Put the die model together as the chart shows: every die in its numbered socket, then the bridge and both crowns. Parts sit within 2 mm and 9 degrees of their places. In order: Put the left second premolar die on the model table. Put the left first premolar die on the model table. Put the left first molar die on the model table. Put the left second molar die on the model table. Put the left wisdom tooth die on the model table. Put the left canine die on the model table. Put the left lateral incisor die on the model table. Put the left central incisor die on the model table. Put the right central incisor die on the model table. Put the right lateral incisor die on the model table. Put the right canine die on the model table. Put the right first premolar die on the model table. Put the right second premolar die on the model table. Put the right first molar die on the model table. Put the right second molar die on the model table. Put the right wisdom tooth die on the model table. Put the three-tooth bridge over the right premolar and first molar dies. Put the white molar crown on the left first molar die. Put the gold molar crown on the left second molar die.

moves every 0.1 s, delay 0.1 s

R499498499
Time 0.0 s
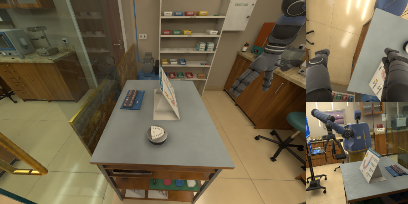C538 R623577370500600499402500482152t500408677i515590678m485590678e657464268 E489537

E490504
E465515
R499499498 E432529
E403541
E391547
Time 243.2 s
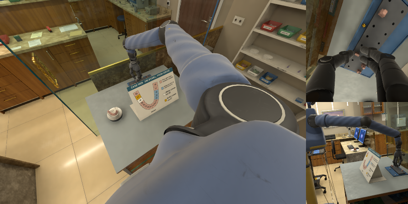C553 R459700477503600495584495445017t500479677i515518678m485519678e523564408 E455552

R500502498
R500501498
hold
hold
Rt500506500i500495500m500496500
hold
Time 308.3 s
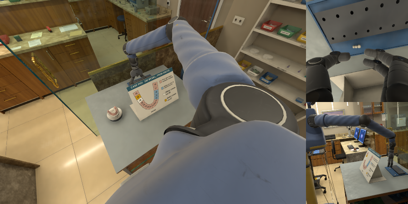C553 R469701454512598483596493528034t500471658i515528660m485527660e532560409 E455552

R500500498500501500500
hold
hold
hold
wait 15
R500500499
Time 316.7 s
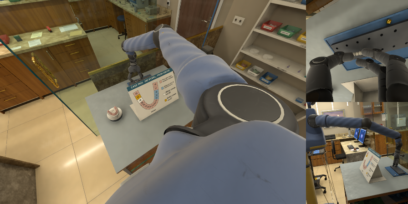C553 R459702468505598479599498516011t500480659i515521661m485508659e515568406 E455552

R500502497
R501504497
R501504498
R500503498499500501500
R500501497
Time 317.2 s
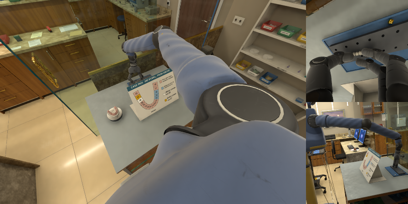C553 R459705468505597478599499516011t500480659i515521661m485507659e514570406 E455552

R500499497500500500500
Rt500502499i500496498
Rt500501499i500499499
Rt500499500i500501500m500501500
Rt500498500i500502500m500503500
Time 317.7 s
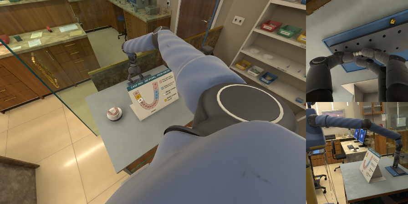C553 R459705468505597478599499516011t500480659i515521661m485508659e514570406 E455552

Rt500496500i500504500m500504500
Rt500495500i500505500m500505500
Rt500492500i500509500m500517501
Rt500495500i500505500
Rt500497499i500501499
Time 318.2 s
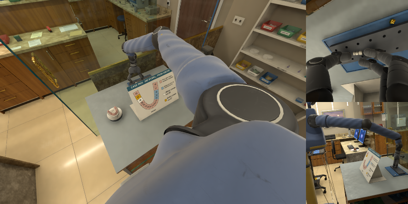C553 R459705468505597478599499516028t500473659i515528661m485519660e514570406 E455552

hold
hold
Ri500499500
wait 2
R501494498t500505500i500495500m500495500
R501489498
R501485498i500495500m500495500
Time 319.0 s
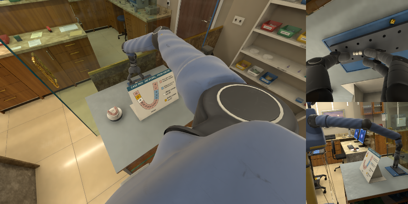C553 R459704468505597478599499516031t500472658i515527660m485526660e514569406 E455552

R501483497t500503500i500495500m500495500
R501486497500502500500i500496500
R501490497500504500500t500503500i500497500
R501493498501508500500t500499500i500499500
R500494498502512500500t500501499i500498499m500498499
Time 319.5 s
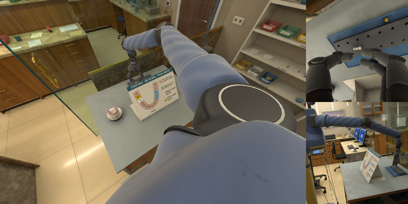C553 R459698467504598478599499512018t500478658i515519660m485519660e519565407 E455552

R501496498503516500500t500502500i500499500m500500501
R501496498503519500500t500502500m500499500
R501495498503520500500t500503499i500498499m500498499
R500495497503520500500t500501500i500500501m500500499
R501495498504520500500i500501500m500501500
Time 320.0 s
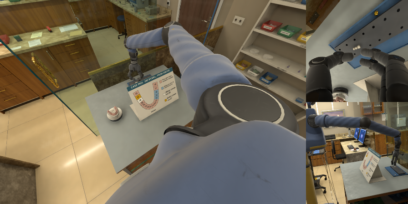C553 R459697468499598483599498484016t500480658i515518660m485518660e528565408 E455552

R500495498504520500500
R500495498503519500500
R500496498503519499500
R500496499503520499500
R499497500503520499500
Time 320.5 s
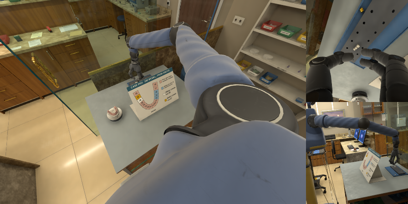C553 R459695468495599491585499447016t500480658i515519660m485518660e540566408 E455552

R500499500502519498500
R500500500502519498500
R499500499503519498500
R499500499503519498500
R500500499502517498500e492504500
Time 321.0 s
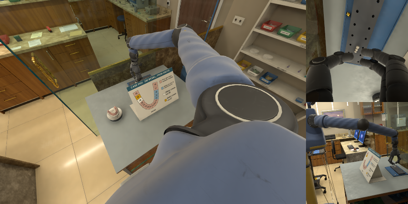C553 R459696469496600497561500421016t500480658i515519660m485518660e541569408 E455552

R501500499501515498500
R500499499501513498500
R500500499501511498500
R500500499501508498500
R500499498501505499500
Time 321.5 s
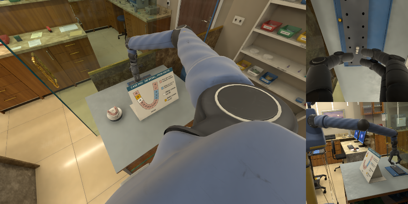C553 R459697469500600500540500408016t500480658i515519660m485518660e540570408 E455552

R499500498500503500500
R500502499
R500503499
R499502499
hold
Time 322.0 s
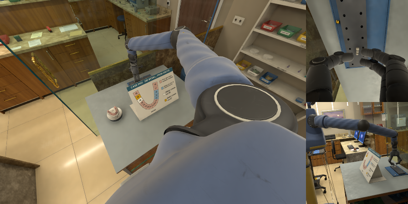C553 R459698469500600500536500407016t500480658i515519660m485518660e539571408 E455552

R500499498
hold
hold
hold
hold
hold
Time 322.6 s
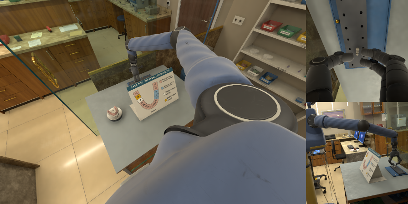C553 R459699469500600500536500407016t500480658i515519660m485518660e539571408 E455552

R499498499
hold
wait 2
R501500498
R501502498
R501506498501501500500
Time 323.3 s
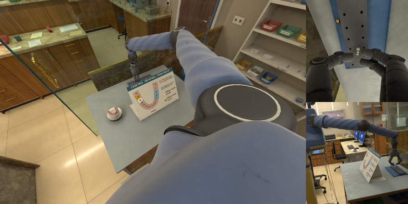C553 R458699469500600500536500407016t500480658i515519660m485518660e538571408 E455552

R500509498
R500510498
R500508498500501500500
R501506498
R501504498
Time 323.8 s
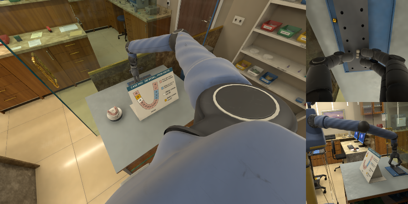C553 R459704469500600500535500406016t500480658i515519660m485518660e537574407 E455552

R500502498
R500500498
R500499499
hold
hold
hold
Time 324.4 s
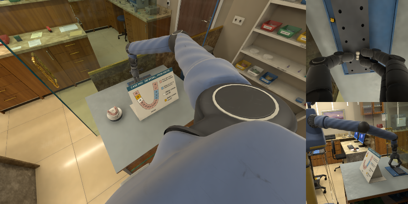C553 R459706469500600500535500406016t500480658i515519660m485518660e537575407 E455552

Rt500505500i500495500m500495500
hold
Rm500495500
Rt500503500i500495500m500495500
Rt500503500i500495500m500495500
Rt500503500m500495500
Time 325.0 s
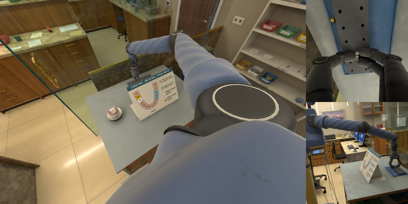C553 R459706469500600500535500406004t500485658i515513660m485512660e537575407 E455552

Rt500499500i500500499m500500499
Rt500501499i500499499m500499499
Rt500502498
Rt500503498i500498499m500498499
hold
hold
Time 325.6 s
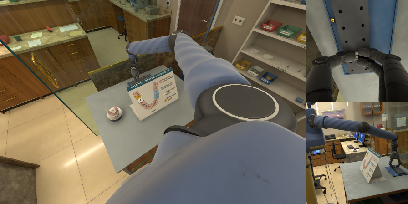C553 R459706469500600500535500406003t500486658i515512660m485511660e537575407 E455552

R500497498
R500495498
R500493498
R500490498
R500485498
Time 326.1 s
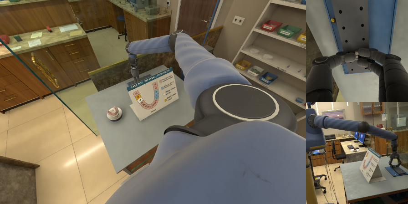C553 R459705469500600500535500406003t500486658i515512660m485511660e537574407 E455552

R500480498
R497477495500497499500
R493475491500494499500
R487476486500491500500
R483478482500489500500
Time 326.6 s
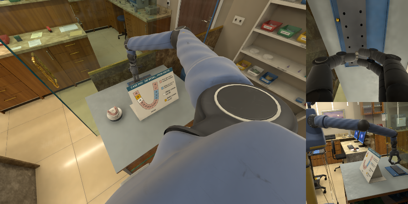C553 R457694467500600501540500408003t500486658i515512660m485511660e540568408 E455552

R479482476499485499500
R474483472499482499500e482491501
R471487469499481500500e481492501
R470489469499481500500
R471492469500481499500
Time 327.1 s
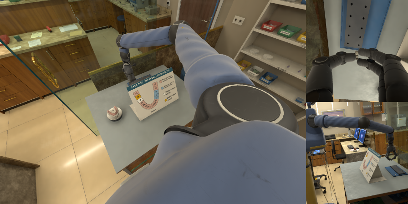C553 R445687456500600500562500422003t500486658i515512660m485511660e536564409 E455552

R470493468500481499500
R471494467499481500500
R471495466499481500500e477497498
R472496465499481499500e474488497
R474495465500481499500e472486498
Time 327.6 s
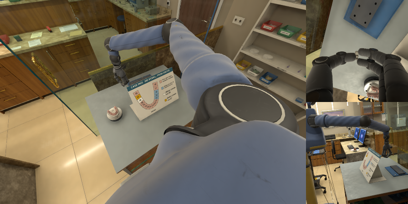C553 R430685440501600500585499448003t500486658i515512660m485511660e526562408 E455552

R477495464500481500500e479489498
R481495463499482500500
R485495462499482499500
R488496462500483499500
R492496463500484500500
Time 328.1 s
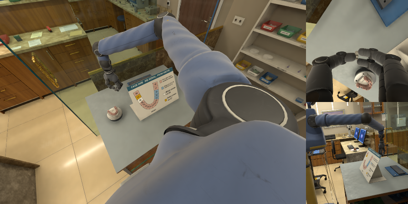C553 R419683422503600500598497479003t500486658i515512660m485511660e516555408 E455552

R496496463500484500500
R502496462499484500500
R506496462499484499500
R511496463500483499500
R512497464500483500500
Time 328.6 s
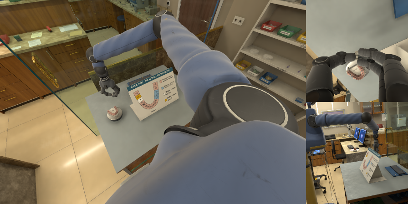C553 R418681403503600501600497509003t500486658i515512660m485511660e515554408 E455552

R513499467500485500500
R513500469499486499500e501498501
R511501472499488499500
R509502475500490499500
R508504479500492500500
